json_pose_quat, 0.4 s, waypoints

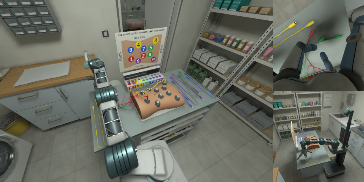R 656 166 971, 0 0 -100, 30 -95 0, 20, tips 0 -19 157, 124 0 138, 0 19 157, -124 0 138. Base. Camera 15 133 1569, 65 -27 -71, -38 -93 0
{"arm": {"position": [0.656, 0.166, 0.971], "rotation": [0.001, -0.988, -0.151, 0.000], "gripper": 0.020, "thumb": [0.000, -0.019, 0.157], "index": [0.124, 0.000, 0.138], "middle": [0.000, 0.019, 0.157], "ring": [-0.124, 0.000, 0.138]}, "base": [0.000, 0.000, 0.000]}

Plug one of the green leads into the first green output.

{"arm": {"position": [0.676, 0.170, 0.895], "rotation": [-0.004, -0.990, -0.139, -0.001], "middle": [0.000, 0.019, 0.158], "ring": [-0.123, 0.000, 0.139]}}
